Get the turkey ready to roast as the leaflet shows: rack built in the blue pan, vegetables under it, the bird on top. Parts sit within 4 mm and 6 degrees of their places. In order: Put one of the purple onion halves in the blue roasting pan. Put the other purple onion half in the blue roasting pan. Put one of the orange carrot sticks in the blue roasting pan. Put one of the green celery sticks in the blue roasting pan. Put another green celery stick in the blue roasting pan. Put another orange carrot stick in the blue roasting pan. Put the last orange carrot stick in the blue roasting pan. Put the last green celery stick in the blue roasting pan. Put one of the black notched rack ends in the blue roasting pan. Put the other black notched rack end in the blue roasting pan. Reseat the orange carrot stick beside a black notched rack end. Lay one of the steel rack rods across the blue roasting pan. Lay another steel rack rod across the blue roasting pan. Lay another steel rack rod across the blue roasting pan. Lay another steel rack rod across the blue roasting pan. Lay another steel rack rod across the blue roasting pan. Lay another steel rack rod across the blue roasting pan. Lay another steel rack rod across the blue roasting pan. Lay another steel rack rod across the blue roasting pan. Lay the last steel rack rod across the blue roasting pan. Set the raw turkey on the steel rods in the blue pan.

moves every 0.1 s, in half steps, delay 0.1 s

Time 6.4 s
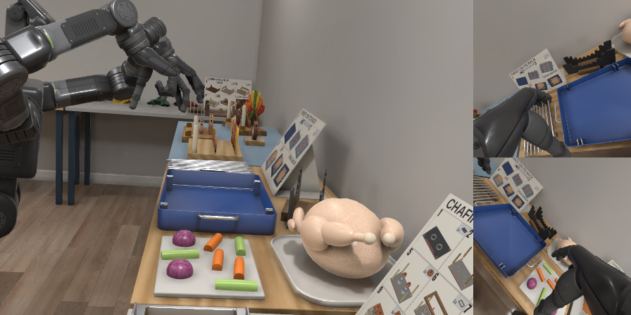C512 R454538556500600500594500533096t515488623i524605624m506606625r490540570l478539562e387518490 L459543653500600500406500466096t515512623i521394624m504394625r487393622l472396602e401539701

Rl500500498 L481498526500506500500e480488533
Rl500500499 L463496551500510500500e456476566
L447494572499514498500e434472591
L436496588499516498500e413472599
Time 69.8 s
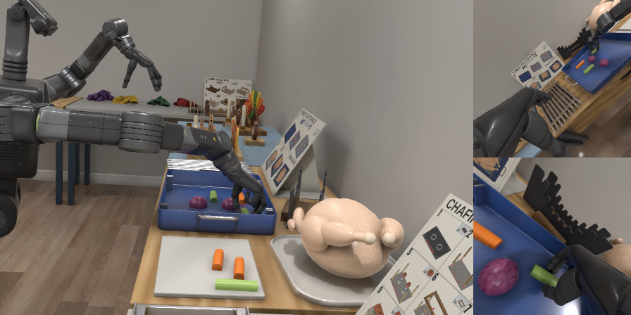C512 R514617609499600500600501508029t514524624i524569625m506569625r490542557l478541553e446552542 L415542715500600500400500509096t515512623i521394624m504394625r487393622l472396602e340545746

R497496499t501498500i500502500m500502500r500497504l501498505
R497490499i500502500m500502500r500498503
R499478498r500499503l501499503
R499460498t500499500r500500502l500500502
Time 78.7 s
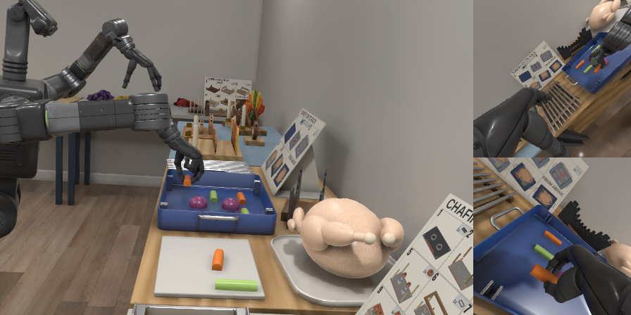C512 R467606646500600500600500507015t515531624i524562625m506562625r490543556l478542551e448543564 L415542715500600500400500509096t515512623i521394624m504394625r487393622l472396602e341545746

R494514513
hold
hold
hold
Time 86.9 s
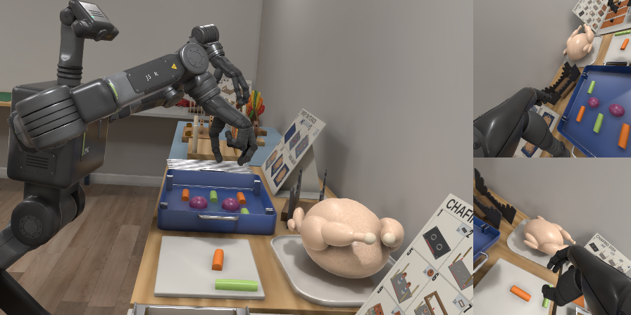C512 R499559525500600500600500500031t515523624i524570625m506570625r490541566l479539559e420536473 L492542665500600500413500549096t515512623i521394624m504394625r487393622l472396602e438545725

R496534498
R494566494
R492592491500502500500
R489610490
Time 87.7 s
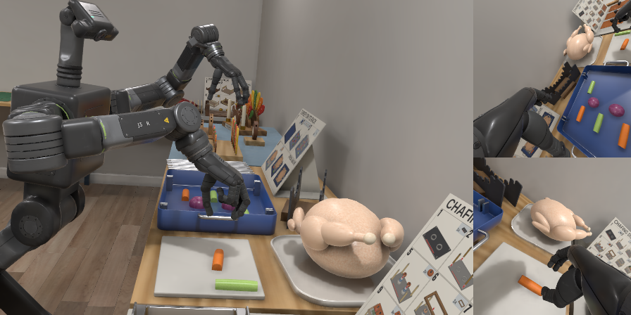C512 R497592522499600500600500498039t515520624i524574625m506574625r490541566l479539559e415547469 L492541665500600500413500549096t515512623i521394624m504394625r487393622l472396602e438545725

R495550496
R496522498
R498506501500500500500
hold
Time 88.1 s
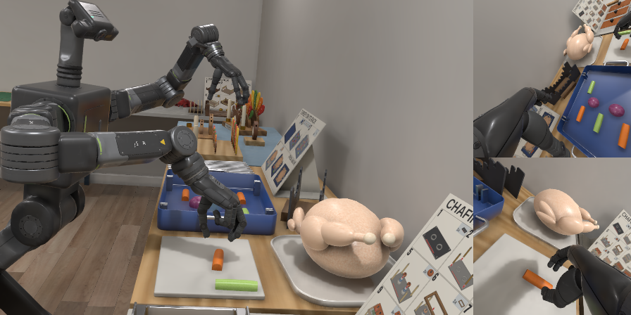C512 R496602521501600500600499497039t515520624i524574625m506574625r490541566l479539559e413551468 L492541665500600500413500549096t515512623i521394624m504394625r487393622l472396602e438545725

hold
hold
R499508498
R500518500
R500534500
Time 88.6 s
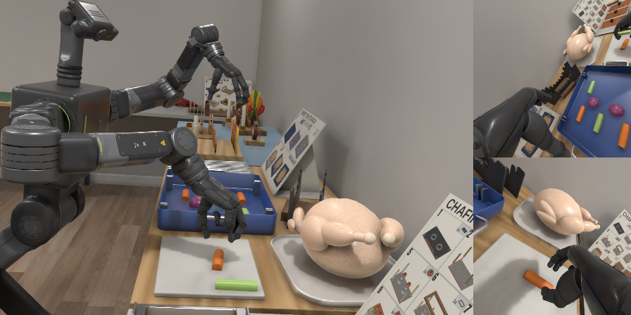C512 R496603522500600500600500497039t515520624i524574625m506574625r490541566l479539559e413552468 L492541665500600500413500549096t515512623i521394624m504394625r487393622l472396602e438545725

R500544500501498502500
R500548500
R500540500
R500528500
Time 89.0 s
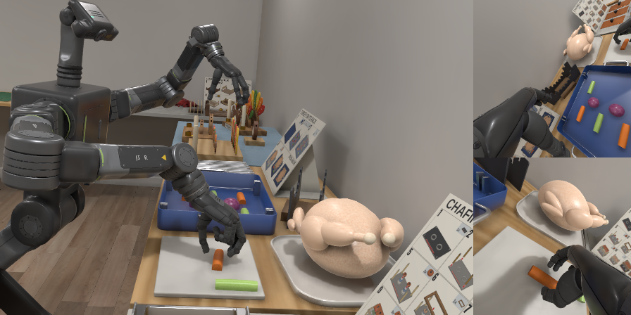C512 R496612522499600501600501498039t515520624i524574625m506574625r490541566l479539559e414554468 L492541665500600500413500549096t515512623i521394624m504394625r487393622l472396602e438545725

R498518501
hold
R497500499
hold
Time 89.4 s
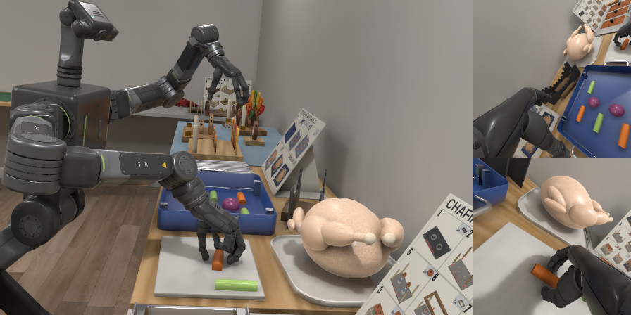C512 R496616522500600501600500498039t515520624i524574625m506574625r490541566l479539559e414556468 L492541665500600500413500549096t515512623i521394624m504394625r487393622l472396602e438545725

Rt500505500i500495500m500495500
Rt500511500i500489500m500489500
Rt500511500i500489500m500488500
Rt500510500i500489500m500489500
Rt500505500i500495500m500495500
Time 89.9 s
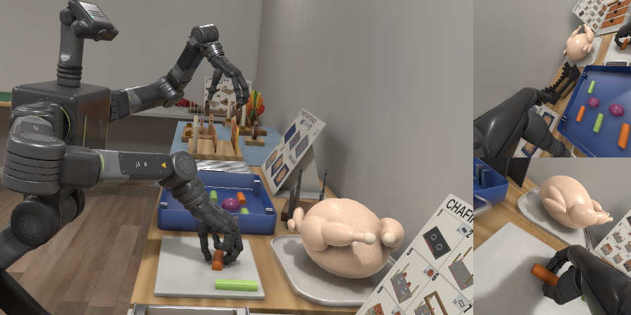C512 R496616522500600501600500498022t515528624i524565625m506565625r490541566l479539559e414556468 L492541665500600500413500549096t515512623i521394624m504394625r487393622l472396602e438545725

Rt500499500i499500500m500499500
Rt501505498i499499499m500498498r500500499l500500499
Rt501511496i499496498m500496497r500500497l500500497
Rt501514496i499494498m500494497l501500497
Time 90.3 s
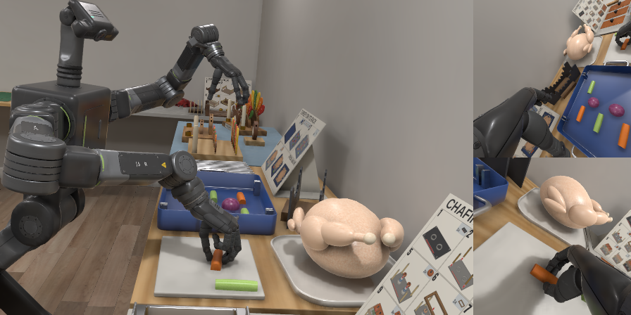C512 R496615522500600501600500498018t515529624i523563626m506562626r490541566l479539559e414556468 L492541665500600500413500549096t515512623i521394624m504394625r487393622l472396602e438545725

Rt501512497r500500497
R500494500t501512497i499493498m499493498r500500497l501501498
R500486500l500500498
R498468501r500500497l500500498
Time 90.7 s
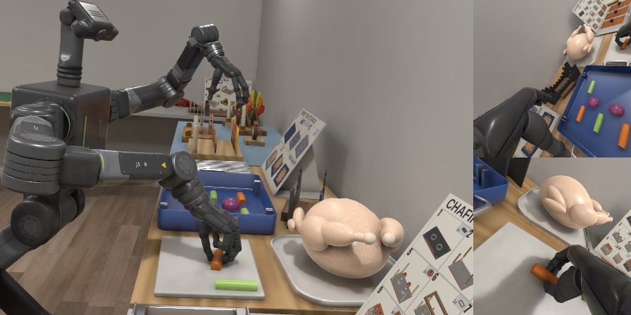C512 R496615522499600501600501498015t515531624i523562625m506562625r490541562l479540556e414556468 L492541665500600500413500549096t515512623i521394624m504394625r487393622l472396602e438545725

R498448501r500500497l500500498e497478499
R498434513
R496428533498498501500r499501497l500501498
R496432559
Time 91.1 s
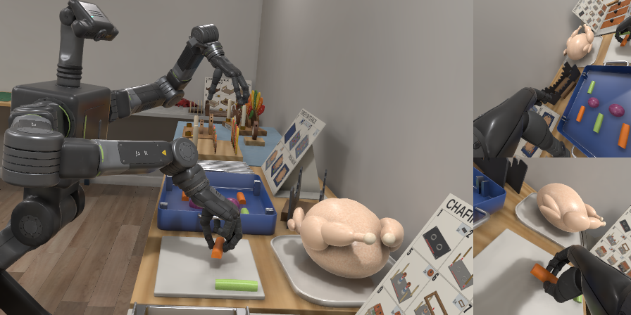C512 R496607522500600501600500498015t515531624i523562625m506561625r491541559l479540553e414552468 L492541665500600500413500549096t515512623i521394624m504394625r487393622l472396602e438545725

R495448585500496500500
R495468604t500512496r500501499l500501499e568474536
R493484612500496500500
R492492615
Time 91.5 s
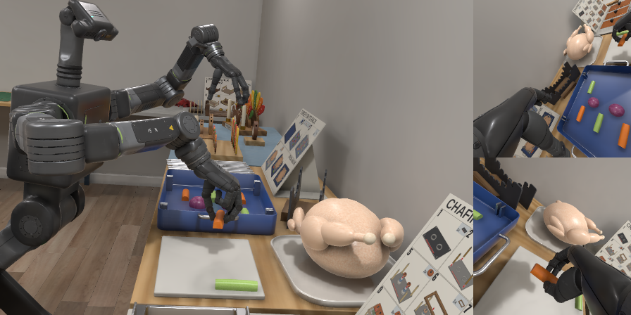C512 R496596538500600500600500500015t515531624i523562625m506561625r490541557l478541552e424548473 L492541665500600500413500549096t515512623i521394624m504394625r487393622l472396602e438545725

R490498616500496500500r500501499
R491498617e584488573
R492498615500496500500e579486581
R491498617500496500500e575486590
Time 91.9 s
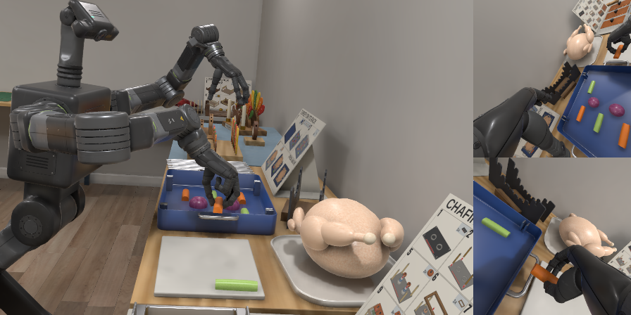C512 R494595562500600500600500502015t515531624i523561625m506561625r490543556l478542551e442545486 L492542665500600500413500549096t515512623i521394624m504394625r487393622l472396602e438545725

R492498615e568486597
R491506613502496499500
R491520606
R492536596502496499500
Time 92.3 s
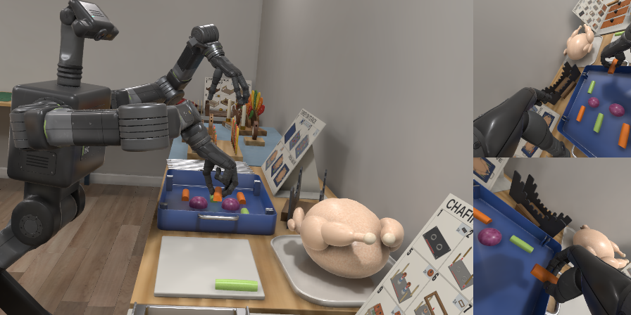C512 R493596586499600500600501505015t515531624i523561625m506561625r490543556l478542551e456542506 L492542666500600500413500549096t515512623i521394624m504394625r487393622l472396602e437545725

R494552583
R494554564500498500500e525526569
R495542545500498500500
R496522524
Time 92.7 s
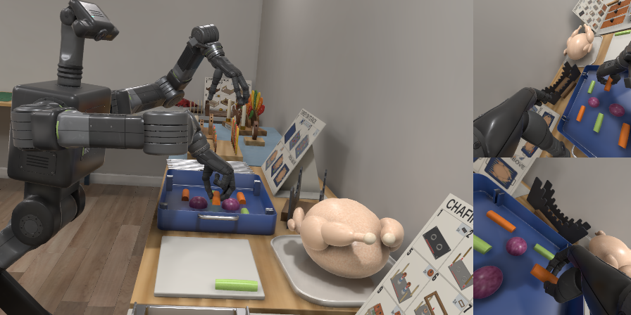C512 R492606604499600500600501507015t515531624i523561625m506561625r490543556l478542551e464548523 L492542666500600500413500549096t515512623i521394624m504394625r487393622l472396602e438545725

R495508508
hold
hold
R499498498
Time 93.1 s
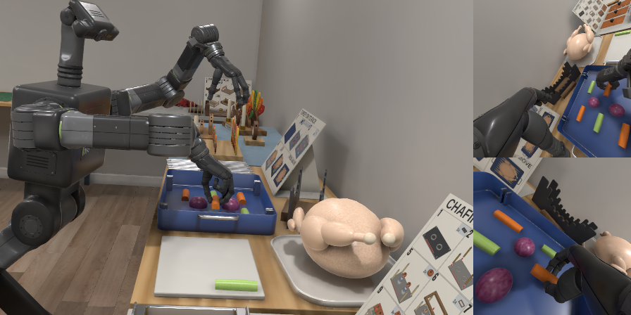C512 R492609607499600500600501507015t515531624i523561625m506561625r490543556l478542551e465550526 L492541665500600500413500549096t515512623i521394624m504394625r487393622l472396602e438545725

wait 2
R499504498
R499510498
R499520498501498497500
R499526498
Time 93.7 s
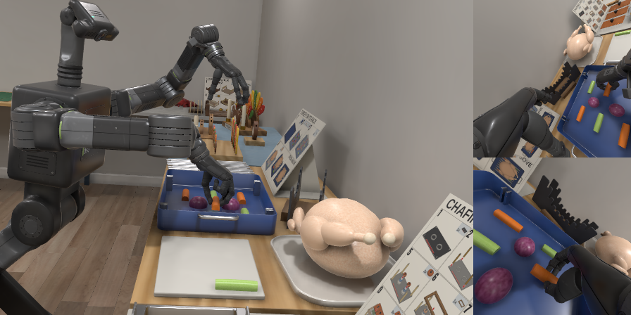C512 R492610607499600500600501507015t515531624i523561625m506561625r490543556l478542551e465550526 L492542666500600500413500549096t515512623i521394624m504394625r487393622l472396602e438545725

R499528498
R499524498
R499516498
R499508498t500509498i500496499m500495498
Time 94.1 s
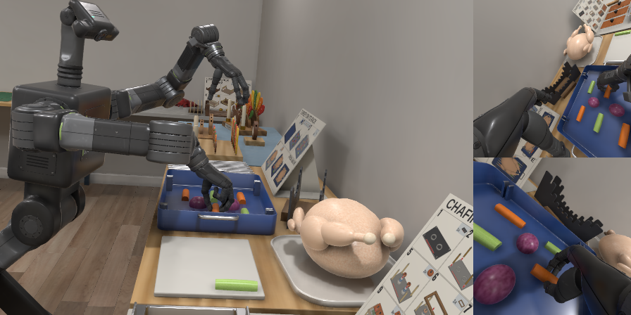C512 R492616607500600500600500508015t515531624i523561625m506561625r490543556l478542551e465554527 L492542666500600500413500549096t515512623i521394624m504394625r487393622l472396602e438545725

R499502498t500503499i500499499m500498499
Rt500499500i500501500m500501500
Rt500499500
Rt500499500i500502500m500502500
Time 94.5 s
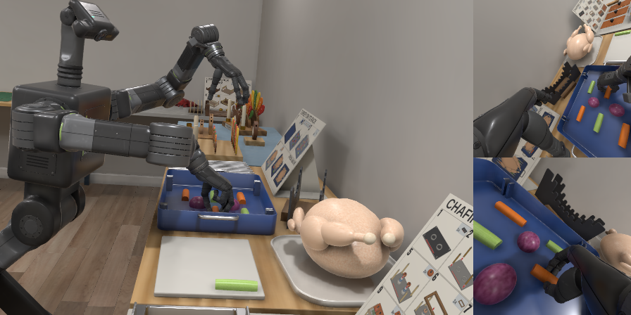C512 R492617607501600500600499508017t515530624i524562625m506562625r490543556l478542551e465555527 L492542666500600500413500549096t515512623i521394624m504394625r487393622l472396602e438545725

Rt500498500i500503500m500503500
Rt500494500i500506500m500507500r500499501l500499501
Ri500506500m500507500r500497503l500498504
Rr500498506l500499503
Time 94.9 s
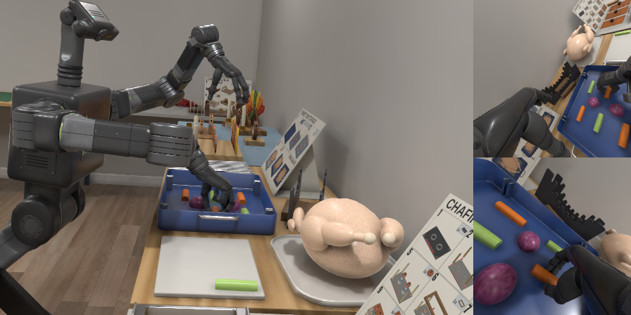C512 R492617607501600500600499508023t514527624i523565625m506565625r490542556l478541551e465555527 L492542666500600500413500549096t515512623i521394624m504394625r487393622l472396602e438545725

Rr500499504l501498504
Rt501498500i500503500m501503500r500500503l501499505
R496490498t501496500i500504500m501504500r500500502
R496480498r500500502
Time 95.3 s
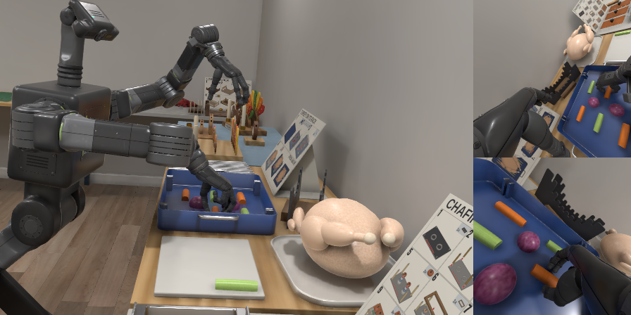C512 R492617607501600500600499508032t515523624i524570625m506571625r490540562l479539556e465555527 L492542666500600500413500549096t515512623i521394624m504394625r487393622l472396602e438545725

R499460498500496500500m500502500r500500502
R498444497500494500500r500500502l500500501e497462490
R500430484500486500500r500500502
R500426469500476500500r500500502
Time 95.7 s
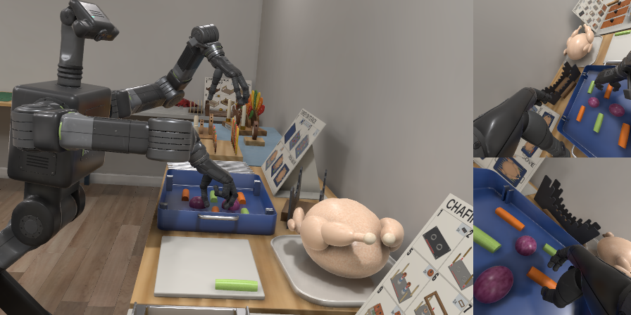C512 R492610607501600500599499510039t515519624i524573625m507574625r490540564l479539559e464551525 L492542666500600500413500549096t515512623i521394624m504394625r487393622l472396602e438545725

R506436440500468500500
R509448418500464500500
R510466400501462502500e442492388
R512482392501462502500e432504387
